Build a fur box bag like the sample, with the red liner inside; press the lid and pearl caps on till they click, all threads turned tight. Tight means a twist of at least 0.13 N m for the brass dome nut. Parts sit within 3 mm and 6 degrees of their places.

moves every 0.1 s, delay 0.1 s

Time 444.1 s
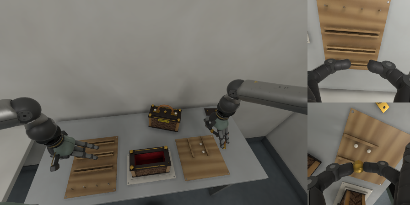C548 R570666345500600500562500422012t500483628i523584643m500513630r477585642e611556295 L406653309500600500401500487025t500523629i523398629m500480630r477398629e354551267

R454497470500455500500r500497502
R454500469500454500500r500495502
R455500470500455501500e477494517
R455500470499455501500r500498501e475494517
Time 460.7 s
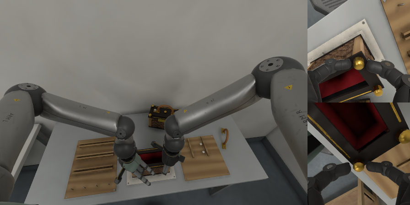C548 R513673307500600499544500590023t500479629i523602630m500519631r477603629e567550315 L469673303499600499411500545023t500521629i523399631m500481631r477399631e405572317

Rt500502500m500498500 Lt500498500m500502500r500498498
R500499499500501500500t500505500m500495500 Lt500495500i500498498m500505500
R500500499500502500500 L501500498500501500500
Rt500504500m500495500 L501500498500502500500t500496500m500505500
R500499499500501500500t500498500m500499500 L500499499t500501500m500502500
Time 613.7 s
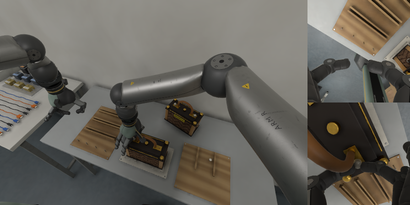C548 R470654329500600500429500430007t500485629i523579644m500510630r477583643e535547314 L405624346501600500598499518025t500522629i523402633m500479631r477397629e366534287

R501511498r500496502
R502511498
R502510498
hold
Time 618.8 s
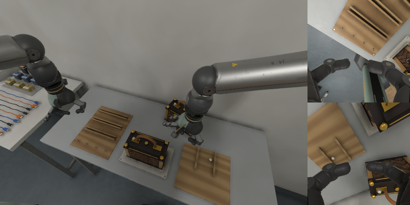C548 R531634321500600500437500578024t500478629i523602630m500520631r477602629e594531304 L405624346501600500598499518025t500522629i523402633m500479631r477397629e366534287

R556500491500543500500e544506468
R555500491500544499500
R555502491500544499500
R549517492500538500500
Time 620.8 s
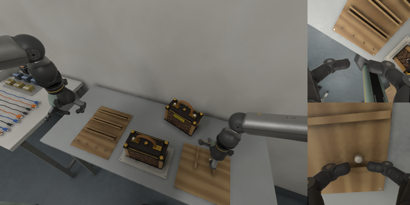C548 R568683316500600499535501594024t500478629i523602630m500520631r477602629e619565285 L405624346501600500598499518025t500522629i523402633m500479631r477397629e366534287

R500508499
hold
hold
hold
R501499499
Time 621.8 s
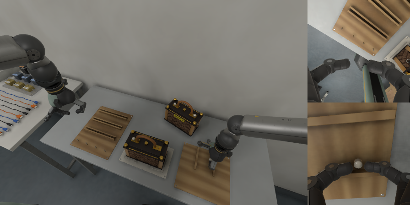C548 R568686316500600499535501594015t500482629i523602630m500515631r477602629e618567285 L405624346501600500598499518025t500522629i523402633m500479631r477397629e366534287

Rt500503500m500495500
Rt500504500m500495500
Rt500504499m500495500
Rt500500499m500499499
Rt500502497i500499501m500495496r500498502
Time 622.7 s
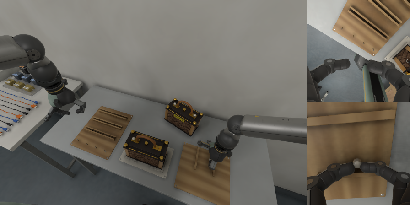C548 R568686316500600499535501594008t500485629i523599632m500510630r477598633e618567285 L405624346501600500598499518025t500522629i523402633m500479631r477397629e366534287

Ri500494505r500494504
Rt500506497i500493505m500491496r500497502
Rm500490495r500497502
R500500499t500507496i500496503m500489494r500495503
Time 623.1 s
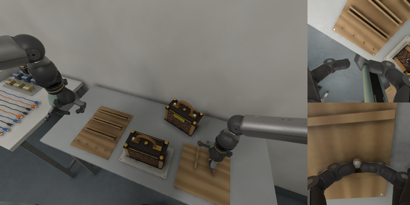C548 R568686316500600499535501594007t500485629i523593637m500510630r477591638e619567285 L405624346501600500598499518025t500522629i523402633m500479631r477397629e366534287

Ri500495503
Rt500508496m500488493r500495503
Rr500495503
Ri500496502r500495503
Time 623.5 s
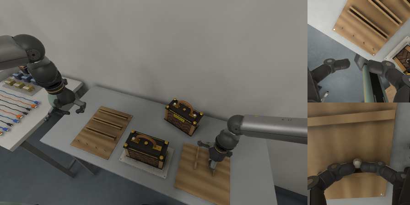C548 R568686316500600499535501594007t500485629i523586641m500510630r477586641e618567285 L405624346501600500598499518025t500522629i523402633m500479631r477397629e366534287

R500501499
R500492499i500495502r500497501
R500475499
R500459500i500496502r500498501e509476496
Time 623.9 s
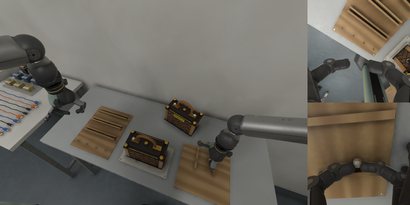C548 R568685316500600499535501594007t500485629i523582643m500510630r477582644e619566285 L405624346501600500598499518025t500522629i523402633m500479631r477397629e366534287

R500450499i500497501r500497501e509473495
R501445499e508473494
R501445499e507472494
R499445499500499500500e505472494 Le502500503
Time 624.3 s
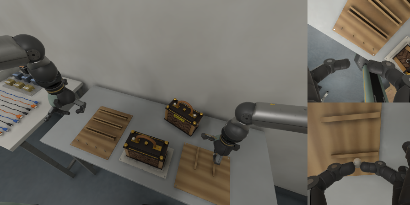C548 R568664316500600500535500594007t500485629i523578645m500510630r477578645e623556282 L405624346501600500598499518025t500522629i523402633m500479631r477397629e366534287

R497446499500496500500e502473496
R494456499499491500500
R489475499499486500500
R487490500500483499500e489486513
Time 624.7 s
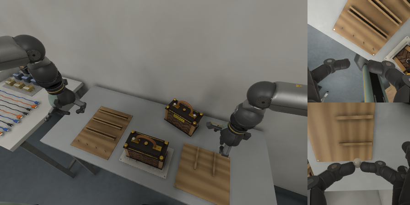C548 R567642317500600500528500596007t500485629i523577645m500510630r477578645e625545279 L405624346501600500598499518025t500522629i523402633m500479631r477397629e366534287

R486497500500481499500e487486515
R486499500500481500500e488492513
R487500499500482500500
R487500499500482500500
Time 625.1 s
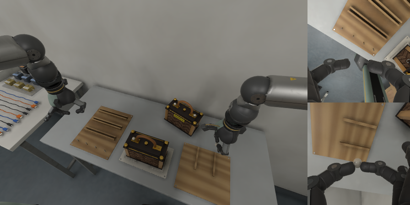C548 R560639317500600500498500600007t500485629i523577645m500510630r477578645e620539285 L405624346501600500598499518025t500522629i523402633m500479631r477397629e366534287

R487500499500482500500
R487499499500482500500
R486499499500482501500
R486499499500482501500
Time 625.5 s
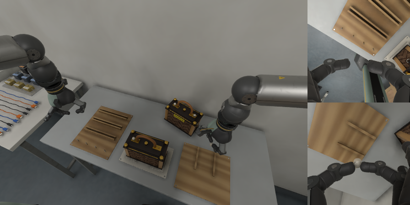C548 R554639317500600500470500595007t500485629i523577645m500510630r477578645e616539290 L405624346501600500598499518025t500522629i523402633m500479631r477397629e366534287

R487500499500482500500
R487500499500482500500e488496511
R487499500500482500500
R487499500500482500500
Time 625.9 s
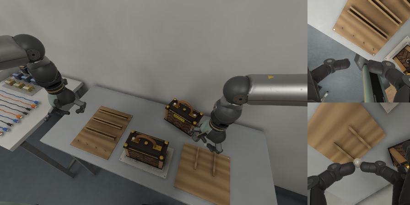C548 R549640317500600500448500585007t500485629i523577645m500510630r477578645e612538293 L405624346501600500598499518025t500522629i523402633m500479631r477397629e366534287

R487500499500482500500
R487499499500482500500
R487499499501483500500
R487499499501482500500
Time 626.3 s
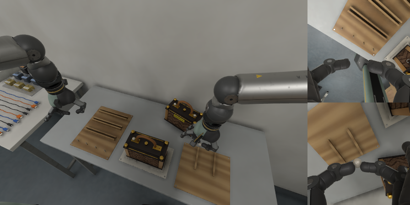C548 R543640317500600499426501568007t500485629i523577645m500510630r477578645e607538297 L405624346501600500598499518025t500522629i523402633m500479631r477397629e366534287

R487500499500482500500e486496509
R487500499500482500500
R487499500500482501500
R488499500500482501500
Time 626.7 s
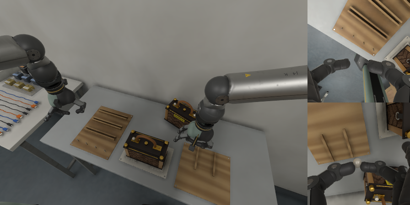C548 R537640317500600500411500545007t500485629i523577645m500510630r477578645e602536301 L405624346501600500598499518025t500522629i523402633m500479631r477397629e366534287

R488499499500482500500
R488499499500482500500
R487500499500483500500
R487500499500483500500
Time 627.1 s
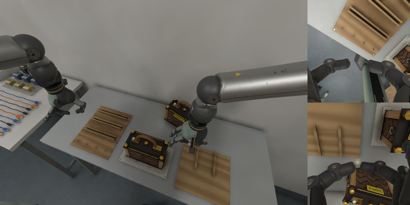C548 R531639317500600500402500519007t500485629i523577645m500510630r477578645e597535304 L405624346501600500598499518025t500522629i523402633m500479631r477397629e366534287

R487499499500482500500e485496507
R487499499500481500500e484495507
R487499499500482500500e486497506
R488500499500482500500e488498505
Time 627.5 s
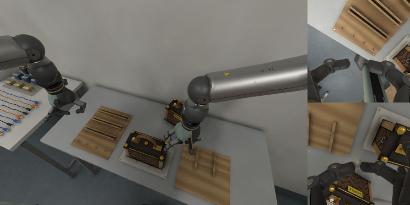C548 R524640317500600499401500487007t500485629i523577645m500510630r477578645e589534307 L405624346501600500598499518025t500522629i523402633m500479631r477397629e366534287

R488499499500482500500
R487499499500482500500
R487499499500482501500
R487499499500482501500
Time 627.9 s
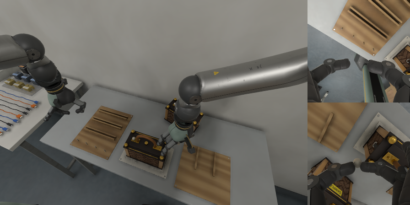C548 R519639317500600499407500464007t500485629i523577645m500510630r477578645e584533309 L405624346501600500598499518025t500522629i523402633m500479631r477397629e366534287

R487499500501482500500
R487500500501482500500
R487500499500482500500
R487499498500482500500e484496504
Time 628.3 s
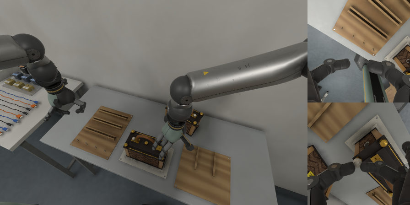C548 R513639317500600500420500440007t500485629i523577645m500510630r477578645e579532311 L405624346501600500598499518025t500522629i523402633m500479631r477397629e366534287

R488499499500482500500e485499504
R488499499500482500500e487504504
R487500499500482500500e487503503
R488501499500482500500e484499502
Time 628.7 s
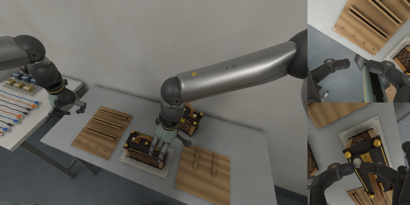C548 R506640317500600499442499418007t500485629i523577645m500510630r477578645e571533313 L405624346501600500598499518025t500522629i523402633m500479631r477397629e366535287

R488504499500482500500
R489512500500485500500
R494525499500491500500
R498525499501496501500
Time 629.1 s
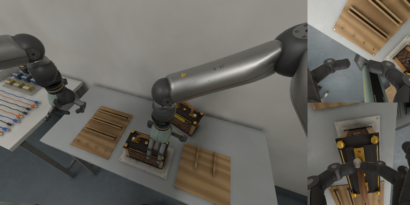C548 R502642318501600499462499408007t500485629i523577645m500510630r477578645e566533314 L405624346501600500598499518025t500522629i523402633m500479631r477397629e366534287

R500513498500498501500
R501502499500500500500
hold
R501499498
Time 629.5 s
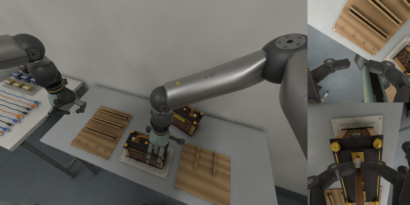C548 R501649317500600499466499406007t500485629i523577645m500510630r477578645e564537314 L405624346501600500598499518025t500522629i523402633m500479631r477397629e366534287

R501501498
R501503499
R501504500
R501505499
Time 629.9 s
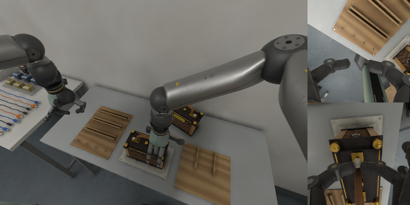C548 R501650317500600499465499406007t500485629i523577645m500510630r477578645e564538315 L405624346501600500598499518025t500522629i523402633m500479631r477397629e366534287

R501504499
R500504499
R500504498
hold
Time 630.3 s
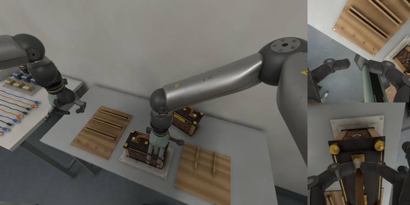C548 R501652318500600499465499406007t500485629i523577645m500510630r477578645e564540315 L405624346501600500598499518025t500522629i523402633m500479631r477397629e366534287

R501500499
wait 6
R501499499
hold
hold
R501501499t500510494i500501500m500485492r500501500
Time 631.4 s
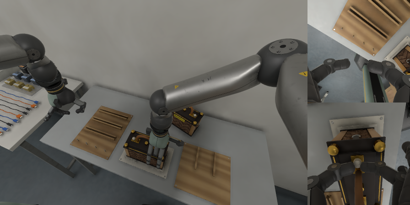C548 R501653317500600499465499406007t500485629i523577645m500510630r477578645e564540315 L405624346501600500598499518025t500522629i523402633m500479631r477397629e366534287

R501504499t500515490i500503499m500478485r500502499
R501505499t500517488i500501500m500475481
R501507499t500518488m500474481r500499500
R501510499i500499501
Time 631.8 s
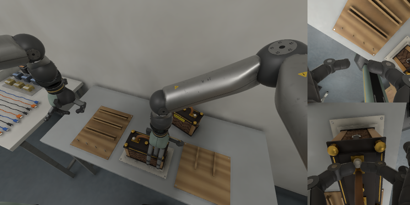C548 R501653318500600499465499406007t500485629i523579644m500510630r477579644e563541315 L405624346501600500598499518025t500522629i523402633m500479631r477397629e366534287

R502511499
R502511498
hold
hold
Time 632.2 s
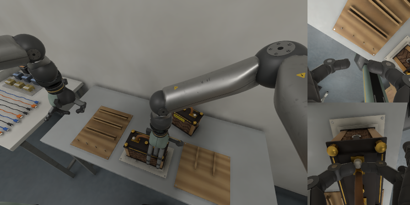C548 R500654318500600500466500406007t500486628i523579645m500511629r477578645e563541316 L405624347501600500598499518025t500522629i523402633m500479631r477397629e366534288

R502503498
R502497498
R502497499
R502497499
Rm500473479
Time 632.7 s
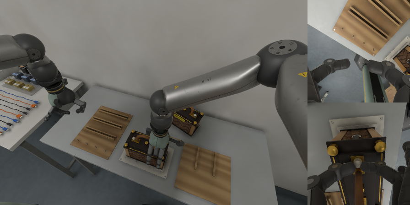C548 R501653317500600499466499406006t500486630i523579645m500510631r477578645e564541315 L405624346501600500598499518025t500522629i523402633m500479631r477397629e366534287

hold
R501499499
hold
hold
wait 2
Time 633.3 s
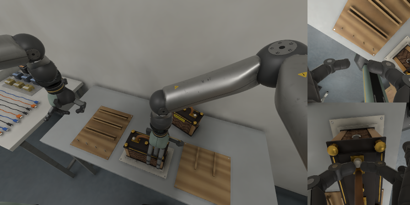C548 R501653318500600499465499406007t500485630i523579645m500510631r477578645e564541315 L405624346501600500598499518025t500522629i523402633m500479631r477397629e366534287

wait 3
Rt500516488m500474480
Rt500508495m500486492
Rt500499500m500499500
Rm500501500
Rt500499500
Rt500498500m500502500
Ri500502499m500502500r500502499
Rt500495500i500504498m500506500r500505498
Rt500493499i500513492m500508499r500512494
Ri500514492r500514492
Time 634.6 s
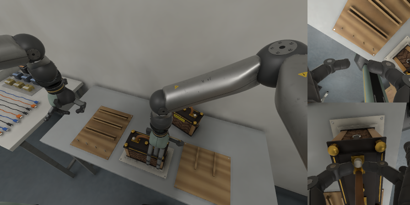C548 R501653318500600499465499406014t500482630i523581644m500514631r477581643e564541315 L405624346501600500598499518025t500522629i523402633m500479631r477397629e366534287

Rt500497500i500513491r500513491
Rt500499500i500511491r500512492
Ri500507494r500510493
Ri500509492r500506495
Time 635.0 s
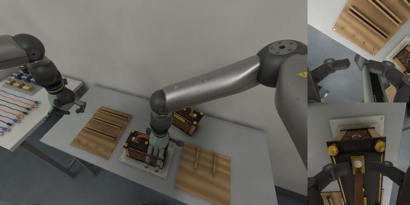C548 R501653318500600499465499406024t500478629i523596635m500520630r477600632e564541315 L405624346501600500598499518025t500522629i523402633m500479631r477397629e366534287

hold
Ri500504496r500501499
Ri500504496
Rr500503498
